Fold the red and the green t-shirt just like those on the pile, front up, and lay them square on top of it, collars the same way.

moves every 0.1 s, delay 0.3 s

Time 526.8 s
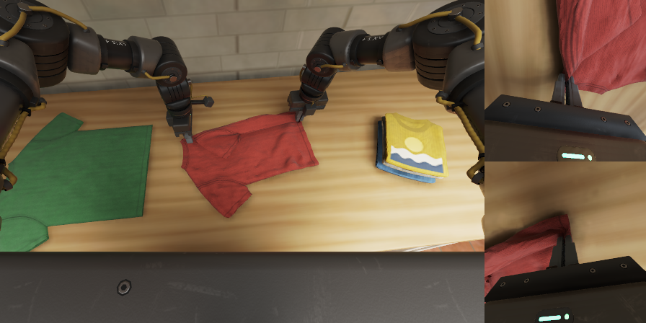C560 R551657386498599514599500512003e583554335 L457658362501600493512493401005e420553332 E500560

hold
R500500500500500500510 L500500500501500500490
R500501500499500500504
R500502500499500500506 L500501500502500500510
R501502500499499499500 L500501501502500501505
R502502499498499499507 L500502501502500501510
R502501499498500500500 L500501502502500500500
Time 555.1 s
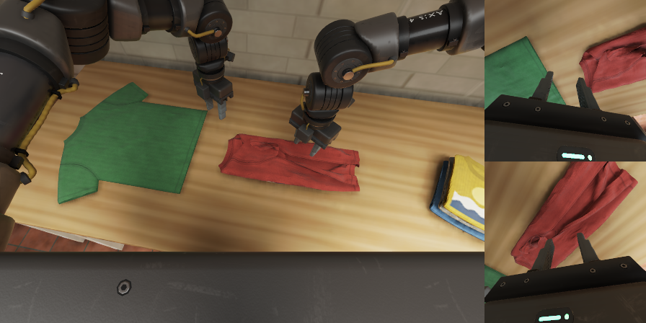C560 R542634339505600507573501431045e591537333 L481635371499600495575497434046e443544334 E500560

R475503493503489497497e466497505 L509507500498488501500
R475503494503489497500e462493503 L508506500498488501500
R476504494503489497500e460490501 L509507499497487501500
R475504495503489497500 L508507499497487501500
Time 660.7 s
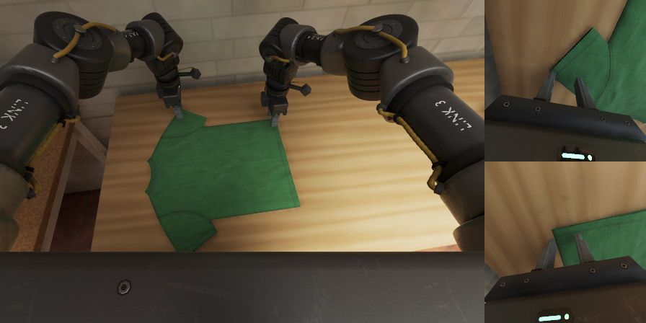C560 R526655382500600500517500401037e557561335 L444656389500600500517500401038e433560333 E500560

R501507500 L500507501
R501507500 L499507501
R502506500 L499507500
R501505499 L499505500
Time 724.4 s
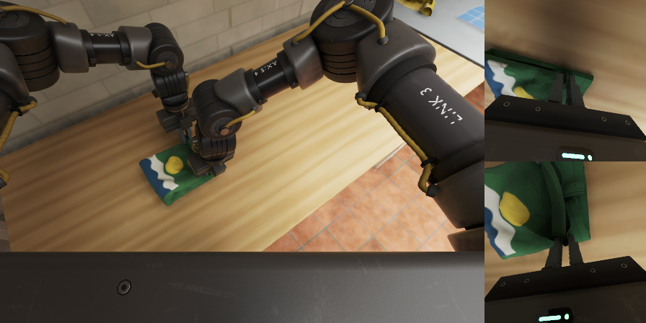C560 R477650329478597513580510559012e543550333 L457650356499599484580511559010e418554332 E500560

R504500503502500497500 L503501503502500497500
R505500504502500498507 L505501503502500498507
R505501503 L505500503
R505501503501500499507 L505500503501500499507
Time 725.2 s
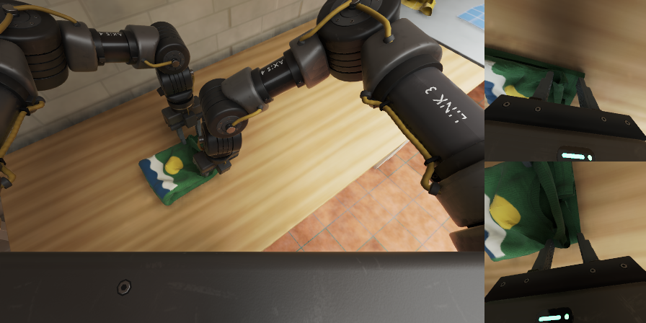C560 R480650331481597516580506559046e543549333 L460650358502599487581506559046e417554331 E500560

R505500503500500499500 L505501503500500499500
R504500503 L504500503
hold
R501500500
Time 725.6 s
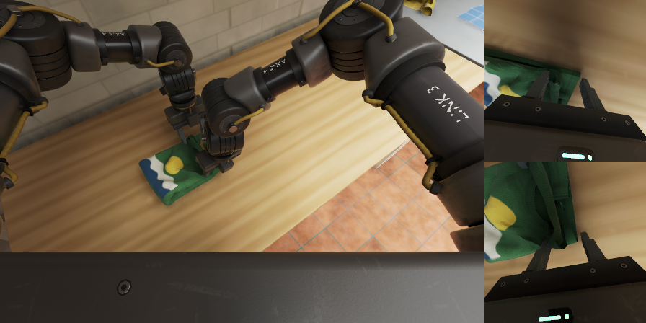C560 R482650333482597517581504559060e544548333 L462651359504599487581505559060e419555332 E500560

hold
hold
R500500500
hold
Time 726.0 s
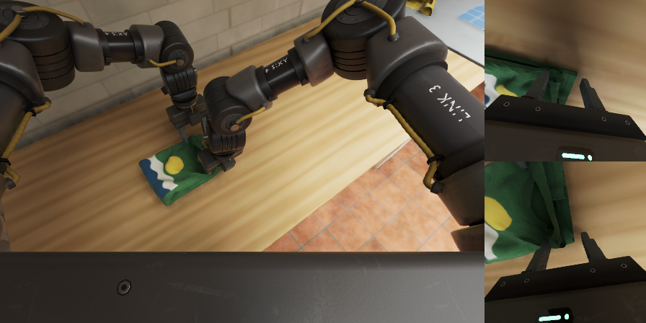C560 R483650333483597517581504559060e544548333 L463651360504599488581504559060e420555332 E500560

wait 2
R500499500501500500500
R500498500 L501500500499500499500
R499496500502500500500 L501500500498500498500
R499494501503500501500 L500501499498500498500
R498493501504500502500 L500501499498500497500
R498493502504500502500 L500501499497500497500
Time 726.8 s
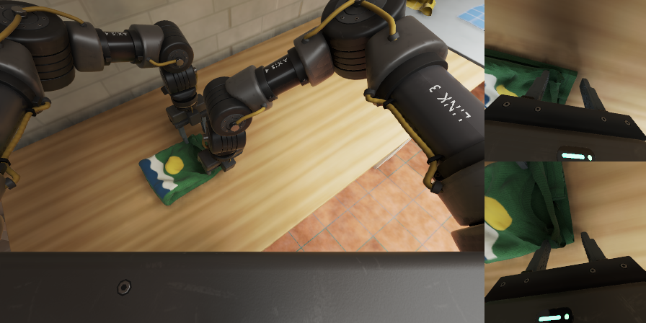C560 R483650333483597519581503559060e544548333 L463651360505599486581504559060e420555332 E500560

R497494502505500502500 L501501500
R496496503505500502500 L501503500
R495498505505500503500 L501503499
R493499508505501503500 L500503499
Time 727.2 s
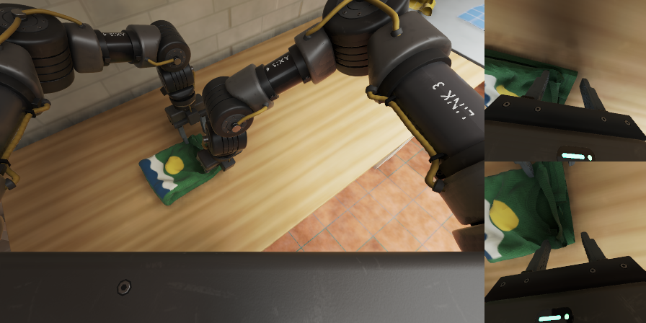C560 R482647334480595524580502559060e544546333 L463651360509598483581503559060e419556332 E500560

R492499511506501503500 L500503500
R490499512506500503500 L500503500499500500500
R491499512506500503500 L500501500
R491499511505500503500
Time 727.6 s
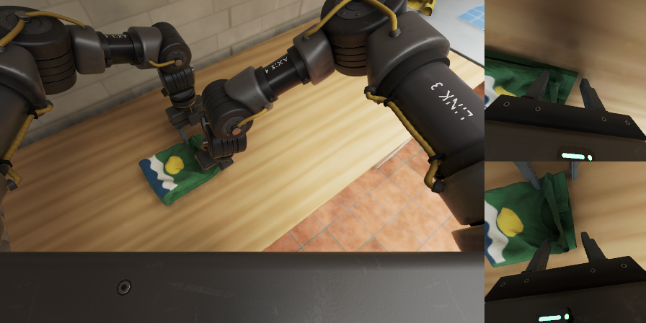C560 R479646337476592531581501559060e543547333 L463652360508598483581503559060e420557332 E500560

R493500510504500503500
R494501508503500502500
R495503507503500501500
R496505506e500510500
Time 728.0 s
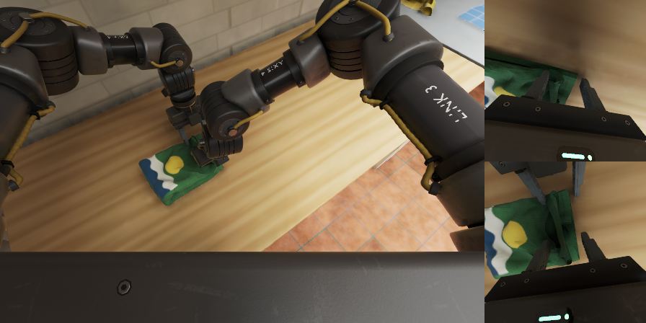C560 R476646341473589537581500559060e542548333 L463653360508598482581504559060e420557332 E500560

R497506505502500500500e502513501
R498506504502500501500e504513501
R500504504e505509501
R503502504
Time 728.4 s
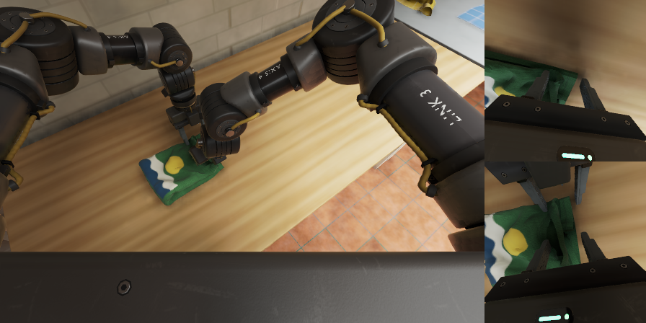C560 R474648344472587540581499559060e542552333 L463653360508598482581504559060e420557332 E500560

R506501505
R508501506
R509501506
R508501506
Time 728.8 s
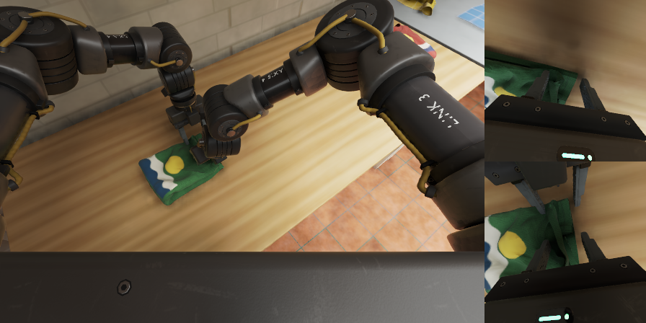C560 R475649346471587541581499559060e544554333 L463652360508598482581504559060e420557332 E500560

R507500505
R507500505
R507500504
R507500505
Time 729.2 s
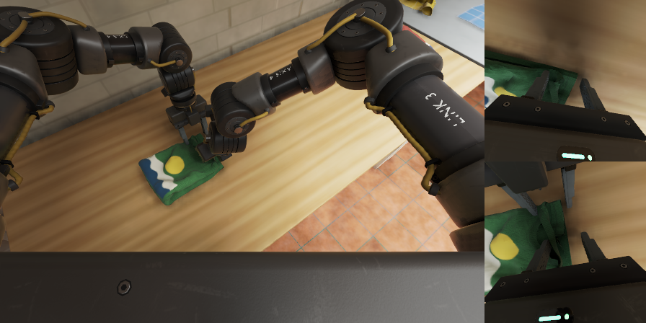C560 R478649348471587541581499559060e548554334 L463652360508598482581504559060e420557332 E500560

R507500505
R507500505
R506500504
R506499504
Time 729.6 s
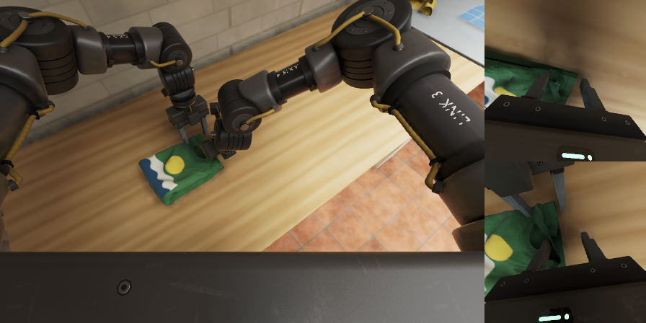C560 R481649350471586541581499559060e551553335 L463652360508598482581504559060e420557332 E500560

R507499504
R507500504
R505500504
R503500503
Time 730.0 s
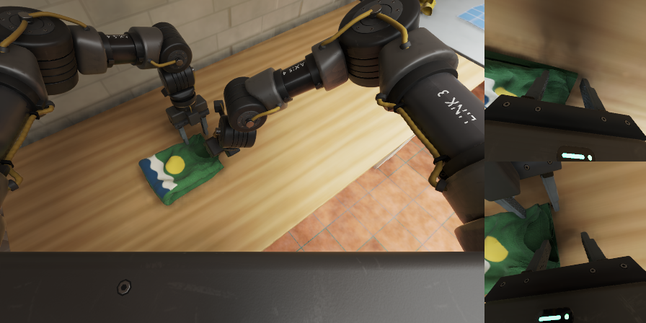C560 R483649352471586541581499559060e553553335 L463652360508598482581504559060e420557332 E500560

R502500502
R502500501
hold
hold
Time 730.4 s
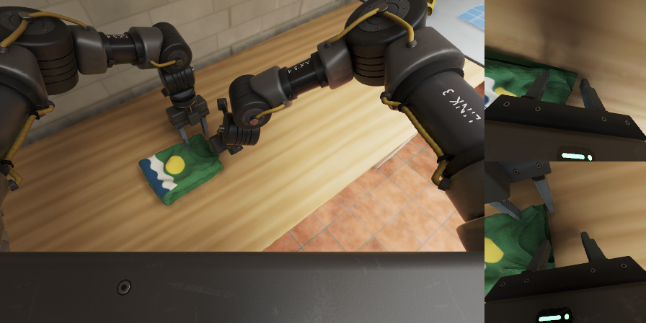C560 R485649353471587541581499559060e555553335 L463652360508598482581504559060e420557332 E500560

hold
R500499500
R501498500
R501496500
R502494499499500500500
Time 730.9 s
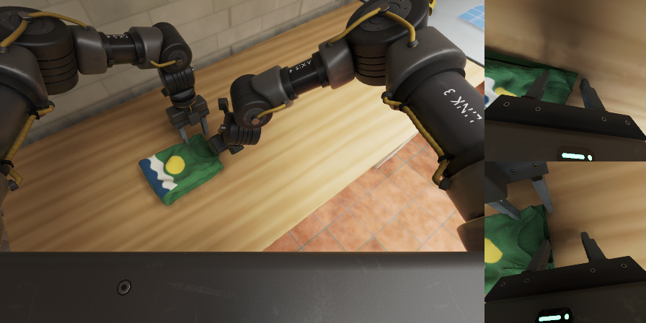C560 R485649353471587541581499559060e556553335 L463652360508598482581504559060e420557332 E500560

R502493497498500500500
R502492496497500499500
R501492493496500498500
R500493489494500497503
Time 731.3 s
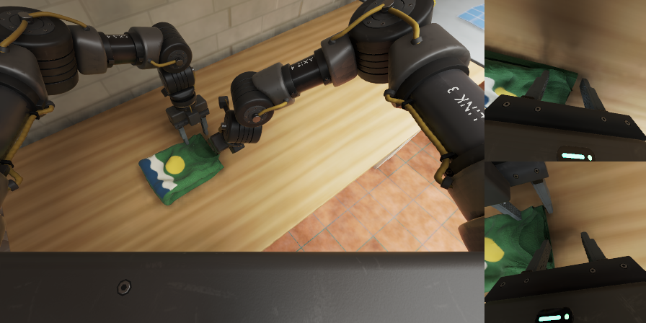C560 R486647353471587540581500559060e557551335 L463652360508598482581504559060e420557332 E500560

R499494484493500496500
R498495482493500496500
R497496482494500496500
R497499482494500497500
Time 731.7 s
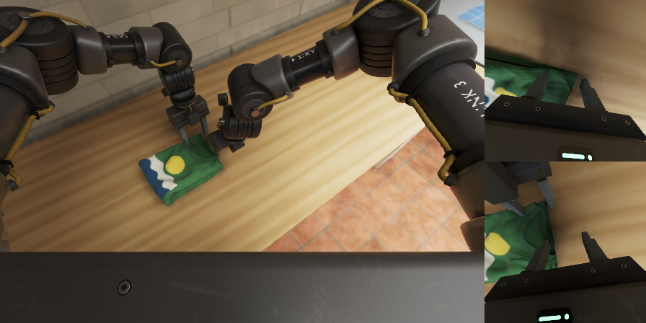C560 R486644349475591533581501559063e555548335 L463652360508598482581504559060e420557332 E500560

R496501481494499497500
R495503480493499497500
R495504482493500497500e487500498
R495506485494500498500e489500498
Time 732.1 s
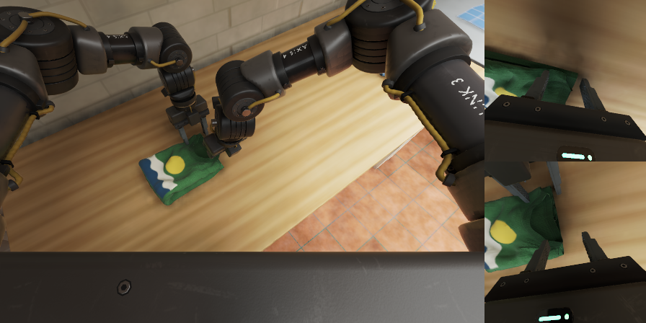C560 R485644342479594526581502559063e551546335 L463652360508598482581504559060e420557332 E500560

R497506491496500499500e495504499
R498507495497500500500e499507501
R500507498498500501500e502506500
R500507499e502505501
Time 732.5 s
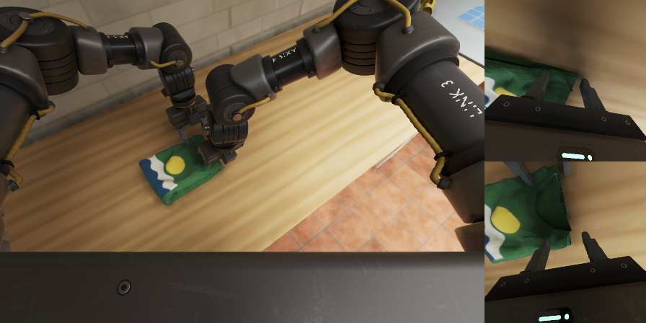C560 R483646336482597518580504559063e547547334 L463653360508598482581504559060e421557332 E500560

R500506499499500501500
R500503500
R500501500
hold
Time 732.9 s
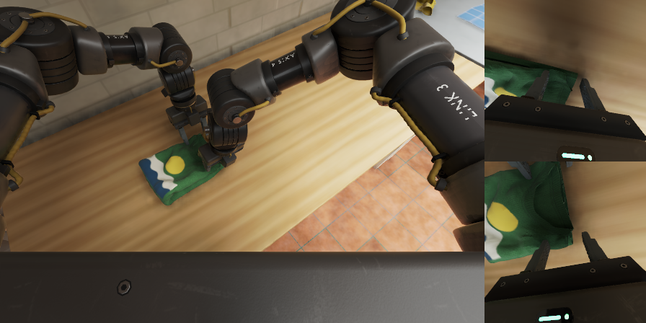C560 R483649335481597516580506559063e548550334 L463652360508598482581504559060e420557332 E500560

R500500500
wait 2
R500501500
R500502500500500501500 L500501500500500501500
R500503500 L500501500500500502500
R500505500499500501500 L501501500500500503503
R500506500499500501500 L501501500499500503500
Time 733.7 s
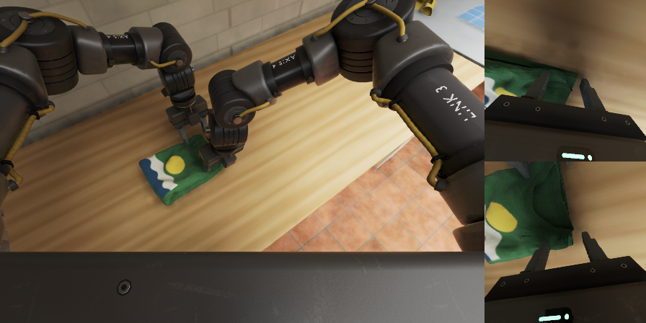C560 R483649335480597516581507559063e548550334 L463652360508598482581504559060e421557332 E500560

R500506499499500501500 L500502500499500504500
R500505499499500501500 L500502500499500504500
R500505500499500501500 L501501500499500503500
R499504500 L501501500500500502500
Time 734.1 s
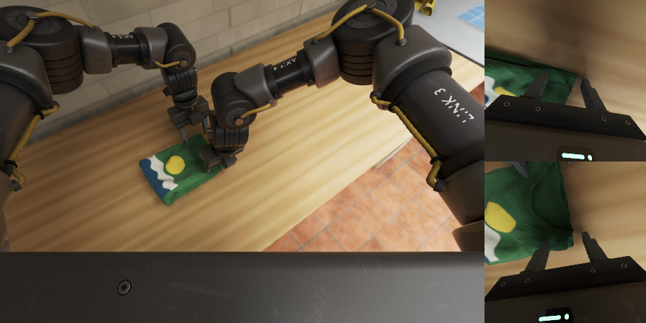C560 R483651335479597515580509559063e549552334 L464653360505598481581507559063e424557333 E500560

R499503500500500501496 L500501500500500502496
R499502499 L499501499
R499501499499500501495 L498500499499500501495
R498500498499500501495 L498500498499500501495
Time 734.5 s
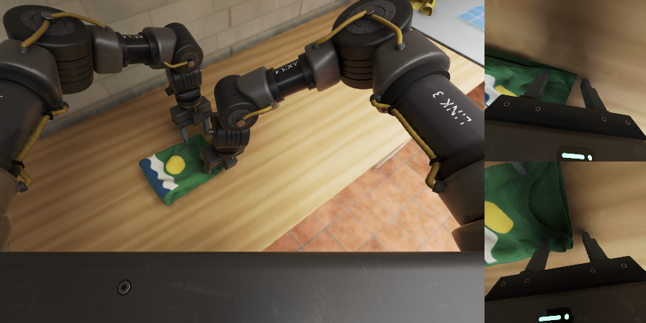C560 R482653335478597514580510559063e550554334 L464653360500598481580511559063e427557333 E500560

R498500498 L498500498
R497500498500500501495 L498500498499500501495
R497500498499500501500 L497500498
R497500498499500501495 L497500498499500502495
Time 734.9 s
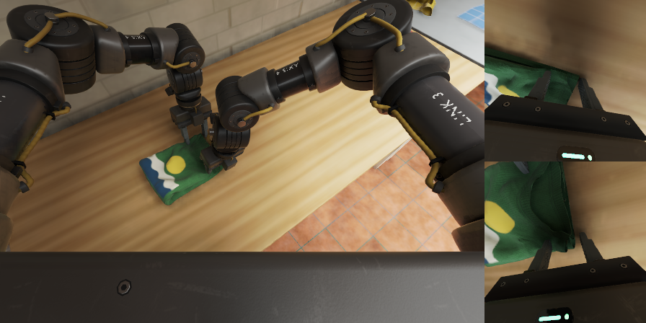C560 R482653334476596513580512559054e550555334 L463653359499598479580513559054e428557333 E500560

R498500498499500501500 L497500498
R498500498499500502495 L498500499499500502495
R498500498499500502500 L497500498499500502500
R497500498499500502495 L498500498498500502495
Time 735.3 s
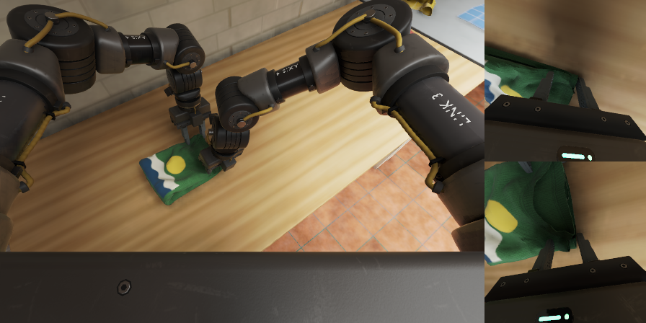C560 R481653334475596512580513559044e551555334 L462653359497598478580516558044e429557333 E500560

R497500499498500502500 L498500498498500502500
hold
R500500500
hold
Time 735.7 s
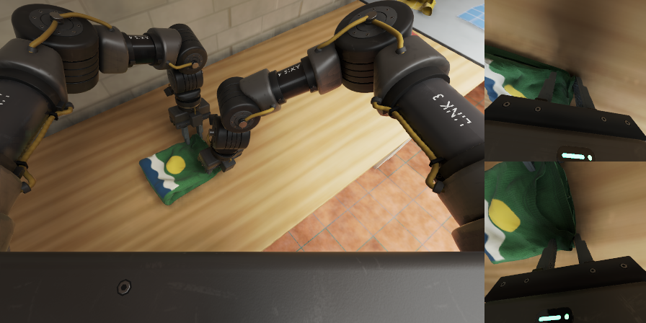C560 R480653333473596510580517558034e552556335 L461653358495597476579519558034e431557333 E500560

hold
hold
R499500499500500501495 L499501499499500502495e506495500
R498500498499500502500 L498500498498500503500e510495500
R497500498498500503500 L497500498498500504495e512496500
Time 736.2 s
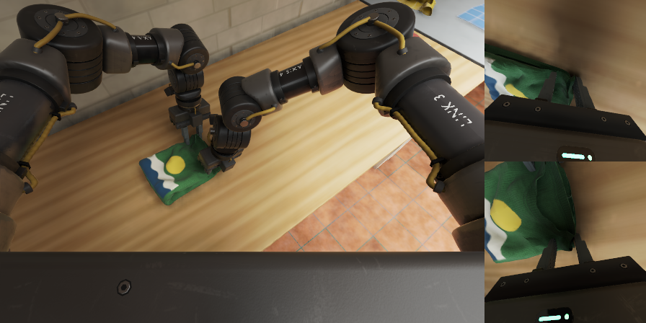C560 R480653333472595509579518558034e552556335 L461653358494597476579520558034e431557333 E500560

R497500499497500504495 L497501498497500504495
R497502498496500505500 L497502498496500505500
R498500498496500505495 L497500498496500506495
R498500498496500506500 L496501498495500507500e529501498
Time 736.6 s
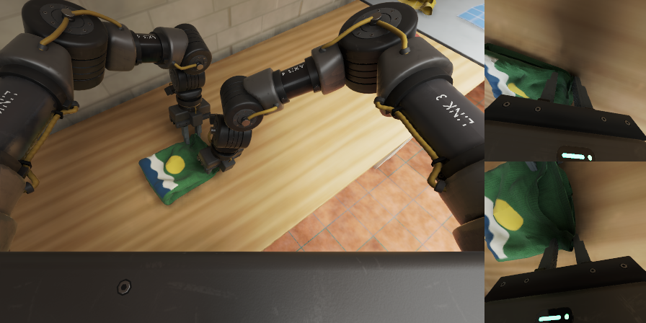C560 R479653332469595508579521558024e554558335 L460653357490596473578524557025e436556334 E500560

R497500498495500507495 L497500498495500508495e535502497
R498500498494500508500 L496501498495500507500
R498500499494500508495 L498500498497500505495
L498500499498500503500
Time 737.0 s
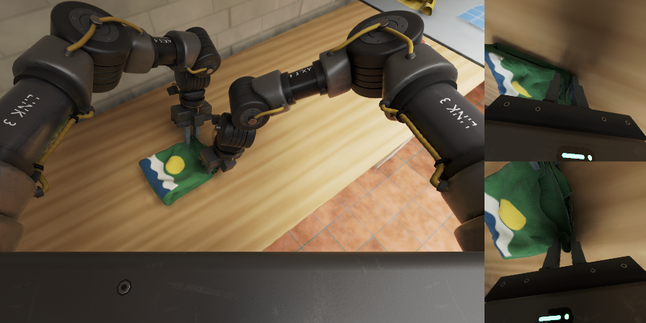C560 R478653331462592502577530556015e560560335 L459653357482593467576534555016e447556333 E500560

R499500500499500502500 L499500500499500501497
L499501500500500500500
R499501499500500500497 L500501500500500500497
L500501500
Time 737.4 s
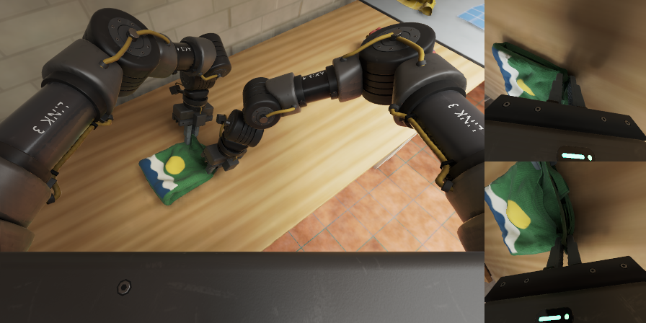C560 R477653331454589496574540554010e564563335 L458653356477590463574541554011e453559332 E500560

R500501500
hold
R500501500500500500497 L500501500501500500497
L500501500501500500504
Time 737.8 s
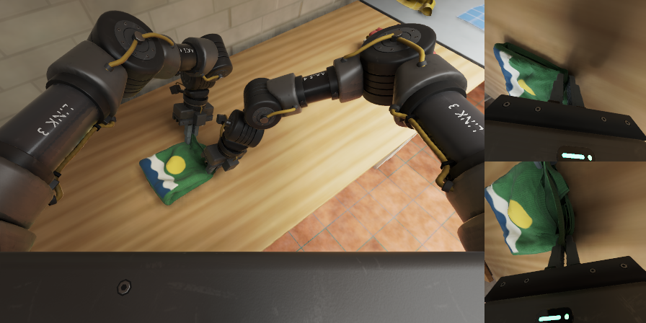C560 R477653331454589496574541554006e565563335 L458653356477590463573541554010e453559332 E500560

hold
R501501500500500500504
hold
hold
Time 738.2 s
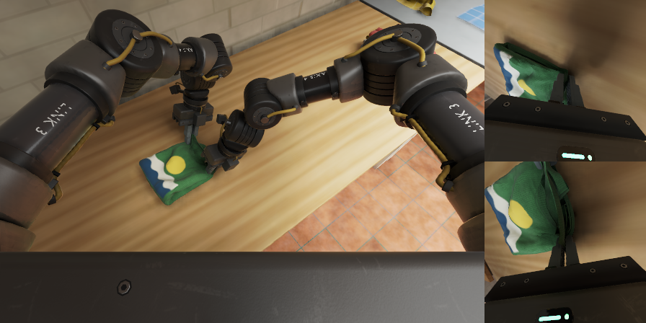C560 R477653331453588497574541554005e565563335 L458653356476590464573541554009e453558332 E500560

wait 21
R500500500 L500500500
R500497500 L500497500
R499493500499500500500 L500493500499500500500
R499489500 L499489499499500501500e501488501
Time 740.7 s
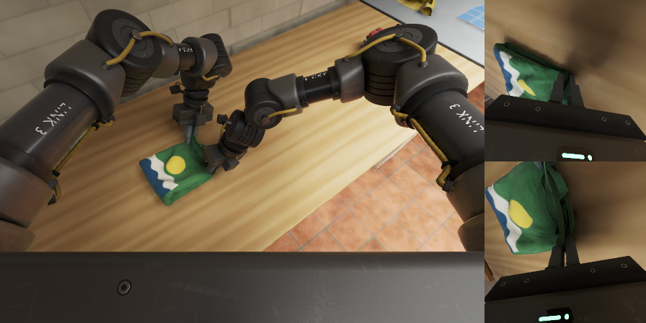C560 R477653331453588497573541554006e565563335 L458653356476590464573541554009e453558332 E500560

R499485499499500501500 L499485499499500501500e501483502
R498482498499500502500 L498482498499500502500e500482501
R497481498498500503500 L498481498498500502500e504485500
R497482498498499503500 L497481497498500502500e503485501
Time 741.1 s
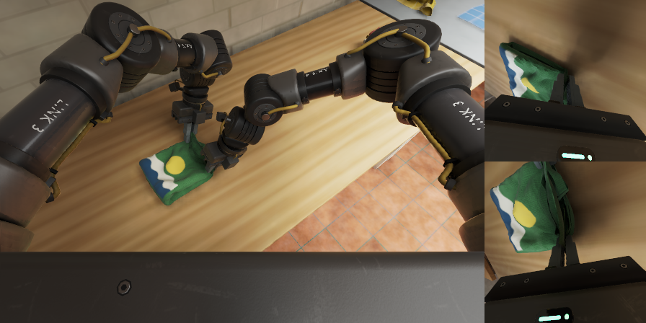C560 R477649330453588496573542554006e566561335 L458649356476590463573542554009e453554332 E500560

R498481499498499503500 L497481498498500503500e504483499
R497481498498499503500 L496482497498499503500e504484500
R497483497498499502500 L496482496497499503500
R497481498498498503500 L495480497498498503500
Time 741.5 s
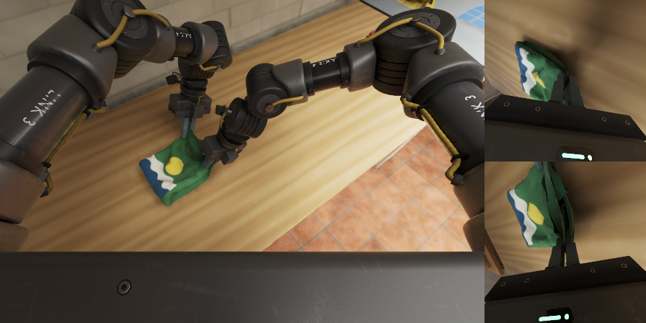C560 R476642330450586493571546553006e568557336 L457642355473588461572545553009e453548333 E500560

R497485497498498503500 L495485496498498503500
R497486498498498503500 L496486497498498502500
R498490498 L497490498498499502500
R499494499 L498494498
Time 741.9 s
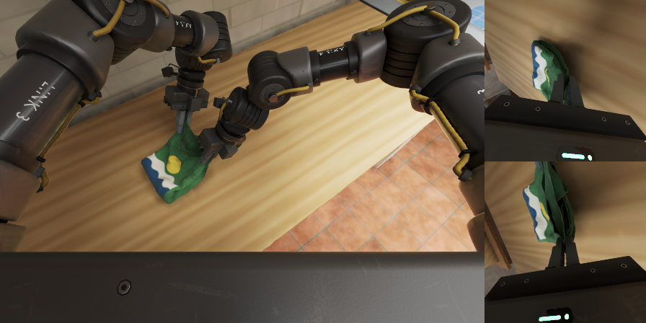C560 R475634329447584490569550553006e570554336 L455634354471586458569549553009e454542332 E500560

R499497499499500501500 L499497499
hold
R500500500
hold
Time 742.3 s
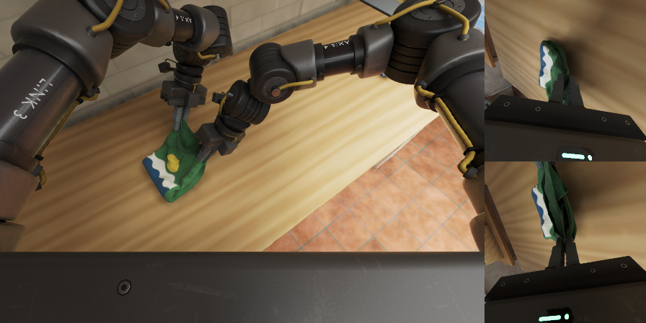C560 R474631328446583488567551553006e570553336 L454631353470585456568551553009e455541332 E500560

hold
R499499499 L499499499
R499497499 L498497498
R497494498 L497494498
R496492498 L496492497e494488500
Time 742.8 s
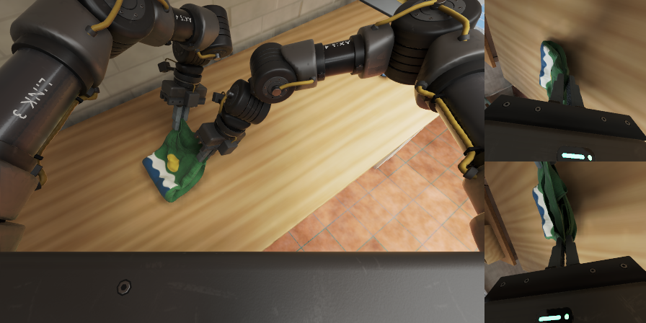C560 R474631328445583488567552553006e570553336 L454631353470585456568551553009e455541332 E500560

R495489496500499500500 L495489496e493482499
R495486496 L494486495500499500500
R494482495500499500500 L493483494
R494480495500498500500e494482500 L493480494499498501500e491479497
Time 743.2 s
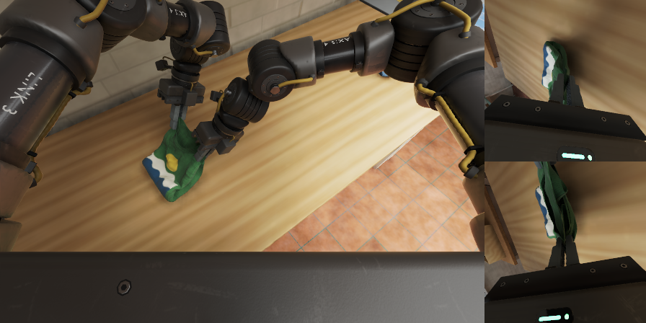C560 R473628327446583488567552553006e569551336 L453628352470585456568551553009e452536332 E500560

R496477496 L494477495499497501500e495475495
R499476497500497500500 L496475495500497500500
R502474499500496500500 L499474495500497500500
R503472499501495499500 L500472496500496499500
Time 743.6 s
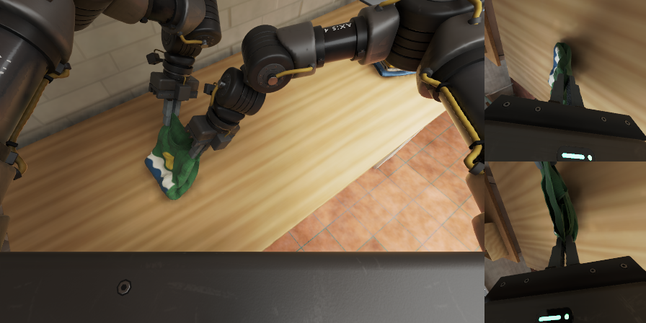C560 R471621326446583487566551555006e568544336 L450621350471585455566552555009e449528331 E500560

R505473499501495498500 L501473496501495499500
R506472499502494498500 L501472495502494498500e486475493
R507474500502493498500 L501473494502493498500e487473491
R508475499502493498500 L503475494501492498500
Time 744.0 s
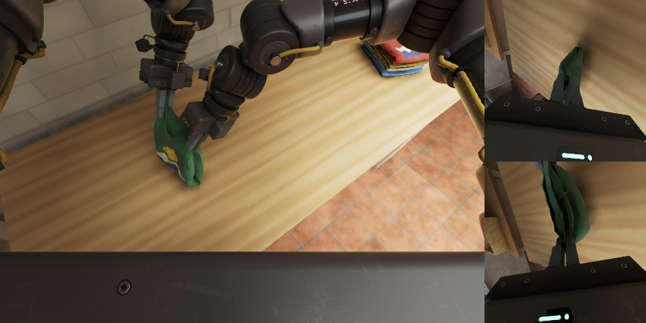C560 R471610325448584485563550559006e568536335 L450610348474585455564550559009e444519329 E500560

R510477499501493499500 L504477493501492499500
R512478499501492499500 L506479493501492499500
R514480499500492499500 L509480491501492499500e491483492
R517480497500491499500 L512480490500492499500e494482491
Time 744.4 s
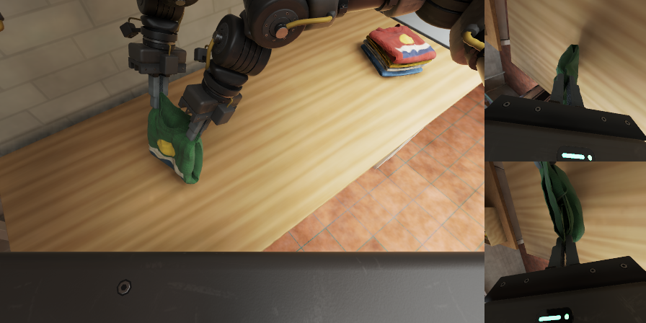C560 R475600325452586482559547566006e570527334 L451600346481587455559547566009e439509326 E500560

R520481496501491500500 L514480488500491500500e494485492
R522481495501491500500 L516481488500490500500e492488493
R523483496501490500500 L518483487501490500500
R523484496500490499500 L518484487501491500500
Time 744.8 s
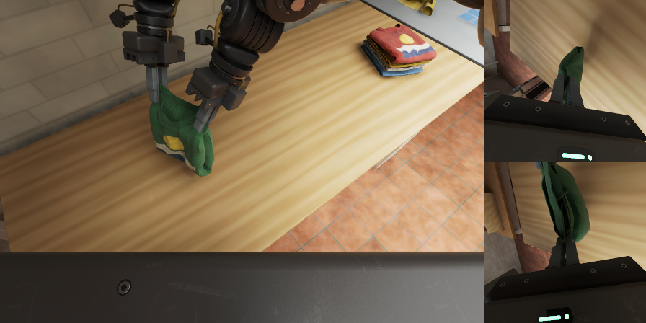C560 R481592324455586478551546573005e575520332 L455592342487588454551546573009e436503322 E500560

R524485496500490499500 L518485487500490499500e489489493
R523486496500490499500 L518485487500490499500
R523487497501490500500 L518486486500490500500
R522488497501489500500 L518488486501490500500
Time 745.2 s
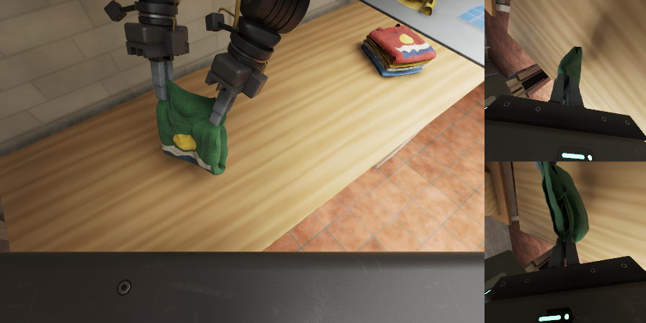C560 R491585323459587473541545579005e582515329 L463585337493588454541545579008e432499320 E500560

R520489498501490500500 L516490487501489500500
R519490498500490499500 L515490488501489499500
R518490498500490499500 L515490488500490499500
R518491498501489500500e506486491 L515491487500490499500
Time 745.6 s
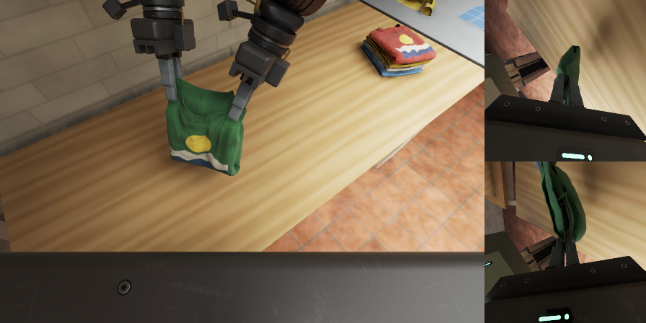C560 R499581322463587468530544585005e587511326 L470581332500589454530544585008e427498318 E500560

R518492498501489500500 L516492487501489500504
R518491498501489500500 L516492487501489500500
R518491498501490500500 L516492487501489500500
R517493499501490500500 L515493487500489500500
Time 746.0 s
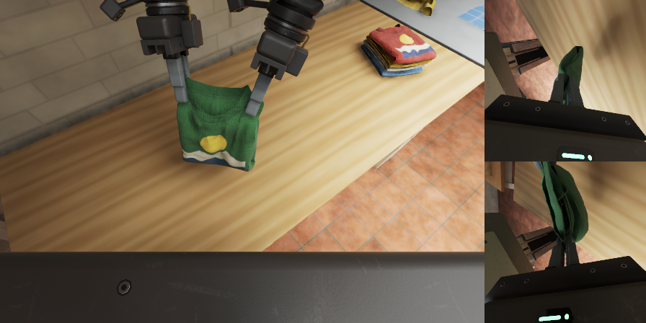C560 R507577321468588464517543589005e590506323 L476577327507589456518543589008e421499318 E500560

R516495499500490500500 L515494488500490500500
R514495499500490500500 L514495490500491500500
R512496499501492499500 L512496491501492500500
R510497499501493499500 L510497492501493499500
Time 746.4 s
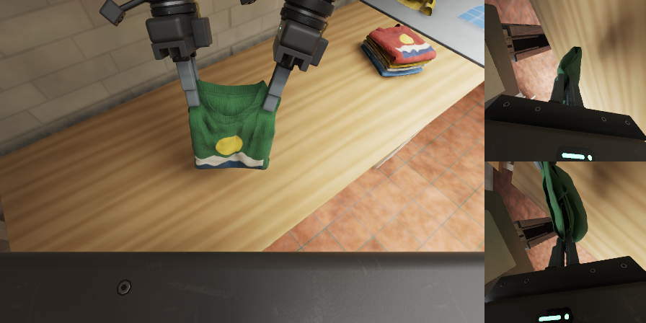C560 R514574321473588461505542591005e592502321 L482574322513590458504542591008e418501319 E500560

R508498499501494500500 L508498493500494499500
R506499500500496500500 L506498495500496500500
R504499500500497500500 L504499497500497500500
R503500500 L503499498500498500500
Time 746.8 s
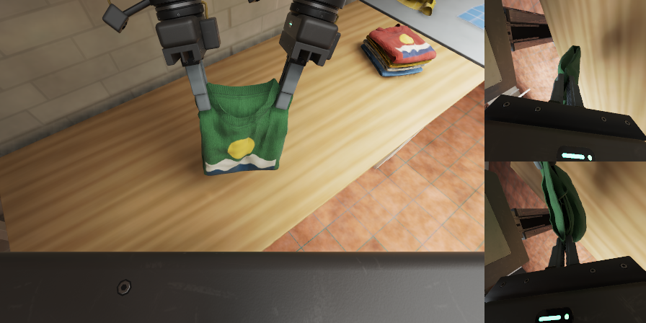C560 R518573321478589459496541591005e592499319 L487573319518590460496541591008e416503320 E500560

hold
hold
hold
hold
